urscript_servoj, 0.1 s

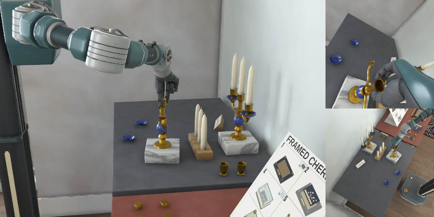R joints 82 49 -99 112 83 -42 -5, 471 -36 225, -1 0 -100, 37 93 -1, 24, tips 15 26 125, 24 66 125, 6 65 125, -10 43 56, -22 42 51. Torso joints 827. Base. Camera 341 -1331 671, 9 93 -34, 99 -10 -1
servoj([1.4273, 0.8561, -1.7207, 1.9621, 1.4428, -0.7352, -0.0918])
rq_move(191)
set_thumb([0.015, 0.026, 0.125])
set_index([0.024, 0.066, 0.125])
set_middle([0.006, 0.065, 0.125])
set_ring([-0.010, 0.043, 0.056])
set_little([-0.022, 0.042, 0.051])
set_torso([0.827])
set_base([0.000, 0.000, 0.0000])

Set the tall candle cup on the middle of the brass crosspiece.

servoj([1.4298, 0.8477, -1.7232, 1.9584, 1.4359, -0.7441, -0.0836])
rq_move(230)
set_thumb([0.016, 0.042, 0.121])
set_index([0.023, 0.060, 0.123])
set_middle([0.006, 0.059, 0.123])
set_little([-0.021, 0.041, 0.051])
set_base([0.000, 0.000, 0.0003])
